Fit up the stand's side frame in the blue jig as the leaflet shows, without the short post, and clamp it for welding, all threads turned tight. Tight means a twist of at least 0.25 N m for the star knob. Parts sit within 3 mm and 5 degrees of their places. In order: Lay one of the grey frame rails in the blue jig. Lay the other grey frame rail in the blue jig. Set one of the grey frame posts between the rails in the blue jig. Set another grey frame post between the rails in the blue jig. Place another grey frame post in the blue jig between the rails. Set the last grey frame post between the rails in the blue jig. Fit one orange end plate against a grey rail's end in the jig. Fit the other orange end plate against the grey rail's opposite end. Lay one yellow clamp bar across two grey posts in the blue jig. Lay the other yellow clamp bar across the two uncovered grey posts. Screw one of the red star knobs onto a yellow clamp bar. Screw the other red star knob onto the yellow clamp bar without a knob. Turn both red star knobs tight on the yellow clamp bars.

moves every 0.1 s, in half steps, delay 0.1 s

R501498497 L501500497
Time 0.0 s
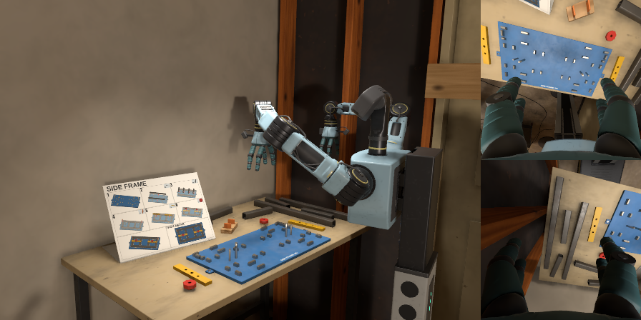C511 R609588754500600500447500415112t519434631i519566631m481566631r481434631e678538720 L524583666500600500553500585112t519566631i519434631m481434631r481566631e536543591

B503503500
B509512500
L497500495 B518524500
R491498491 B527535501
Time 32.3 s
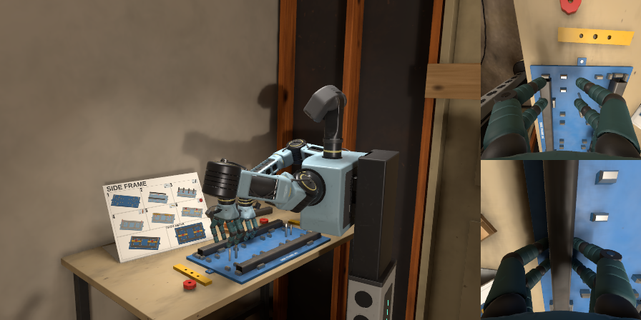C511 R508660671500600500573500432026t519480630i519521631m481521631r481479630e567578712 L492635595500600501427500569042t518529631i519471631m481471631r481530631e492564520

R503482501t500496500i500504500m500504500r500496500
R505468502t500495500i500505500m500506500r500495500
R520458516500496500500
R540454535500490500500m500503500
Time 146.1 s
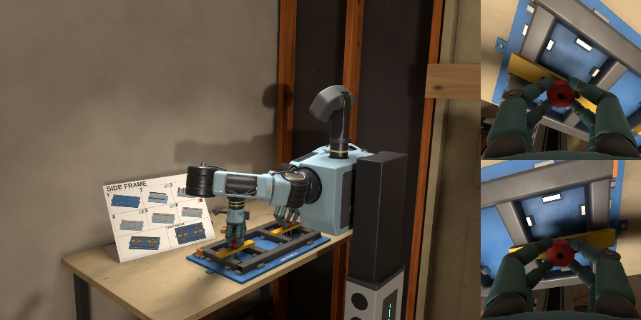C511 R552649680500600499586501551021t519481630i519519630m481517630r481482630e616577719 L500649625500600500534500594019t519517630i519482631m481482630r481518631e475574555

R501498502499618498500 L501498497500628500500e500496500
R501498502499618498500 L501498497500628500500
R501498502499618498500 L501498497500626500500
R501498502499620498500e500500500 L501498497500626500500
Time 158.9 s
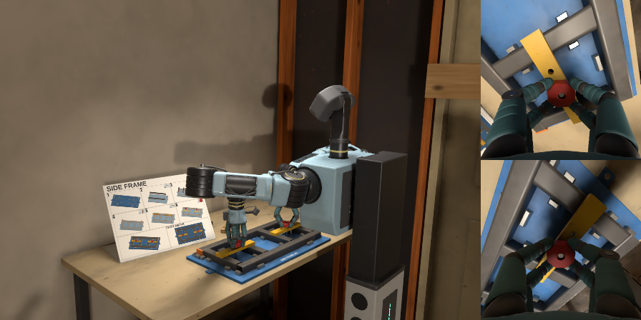C511 R552650680500600498599500483019t519483630i519518630m481519631r481482630e616578719 L499650625500600500530499405021t519519630i519482630m481483630r481518630e475575555

Li502536477m503530483r502466480
Li502536478m503530483r503465480
Lt499488496i502524489m502519492r502478490
L502498499500498500500t500498500i500504499m500503499r500496499
L502498499500496500500t500502500i500498500m500498500r500502500
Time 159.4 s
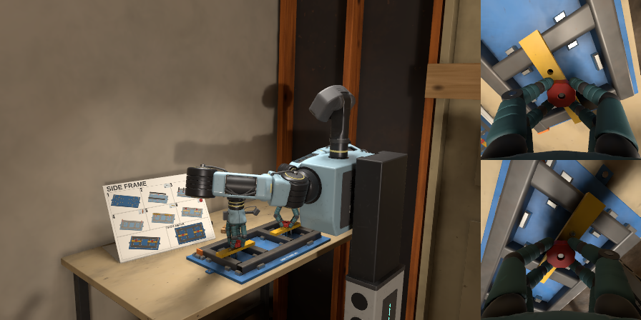C511 R552650680500600498598500482019t519483630i519517630m481518631r481482630e616578719 L499650625500600499529499404021t519519630i519482630m481483630r481518630e475575555

L501500497500494500500t500504500i500496500m500496500r500503500
L502500499500482500500t500504500i500496500m500496500r500504500
L502500499500456500500
L502500499501430502500m500498500
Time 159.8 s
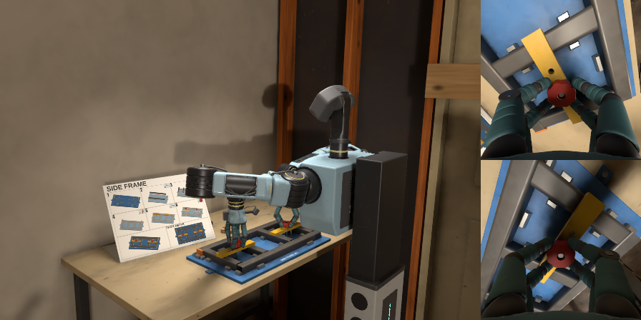C511 R552650680500600498598500482019t519483630i519517630m481518631r481482630e616578719 L499649625500600499534499406029t520523630i519478631m481479630r481522631e475575555

L503498496501410502500t500499500e501498502
L503498496501402502500t499497501i500504500m500503501
L502498499500398500500
L502500499500410500500t499496500
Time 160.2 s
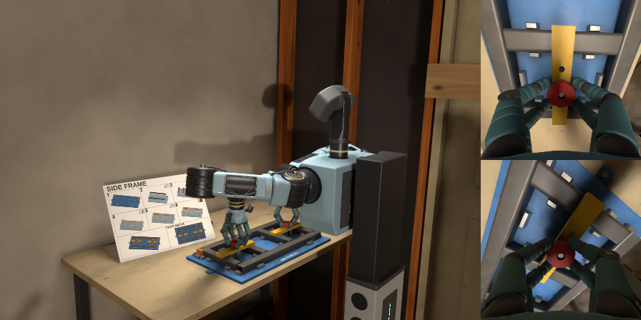C511 R552650680500600498598500482019t519483630i519517630m481518631r481482630e616578719 L499649625500600500579500439029t519523631i519478631m481479631r481524631e475575555

L502500499500442500500t500498499m500503499r500497499
Lt500487496i500516495m500519493r500482495
Lt500479491i500528486m500532484r500469486
Lt500477490i500532483m500535481r500466483
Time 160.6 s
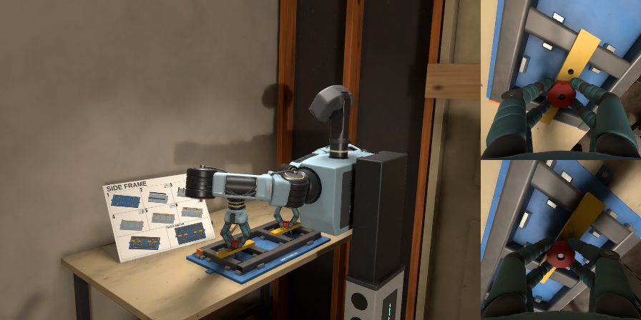C511 R552650680500600498598500482019t519483630i519517630m481518631r481482630e616578719 L499650625500600499595500468022t519520630i519482630m481481631r481521630e475576555

Lm500533481
L502498499500508500500t499479490i500531482m500534480r500467482
L502498499500528500500
Ri501467482r501533481 L502496499500540500500t499480492i500530484m500532482r500469484
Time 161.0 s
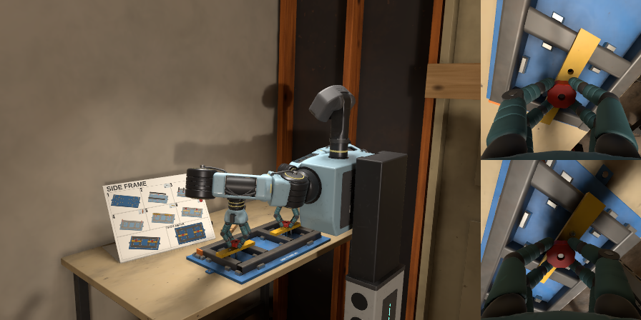C511 R552650680500600498598500482019t519483630i519517630m481518631r481482630e616578719 L499650625500600499594500466019t520518629i519483630m481483630r481520630e475576555

hold
L501496497500516500500t499480490i500531482m500533480r500467482
hold
hold
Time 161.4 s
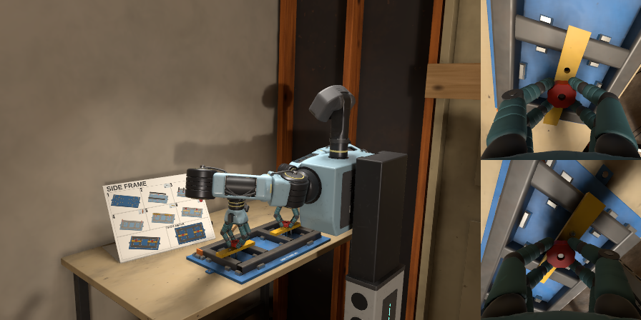C511 R552650680500600498598500482019t519483630i519517630m481518631r481482630e616578719 L499650625500600499587500452019t520518630i519483630m481483630r481520630e475576555

hold
L502496499502524499500e501492502
L502496499502548499500
L502498499500564500500
